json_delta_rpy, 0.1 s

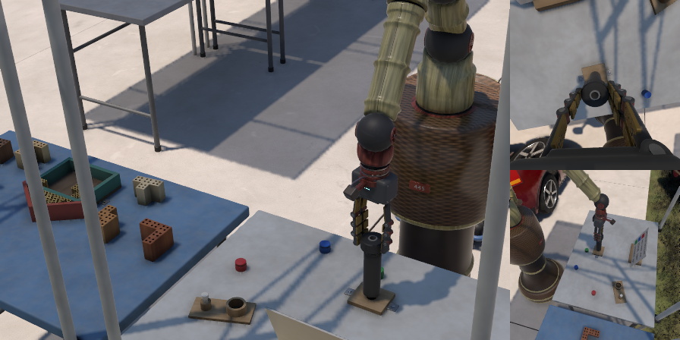R 648 45 981, 0 0 -100, -22 -98 0, 54. Camera 2031 597 2070, -73 -45 -52, -50 86 -5

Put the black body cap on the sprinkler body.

{"arm": {"position": {"x": -0.2, "y": -0.1, "z": -2.7}, "grip": 0.34}}
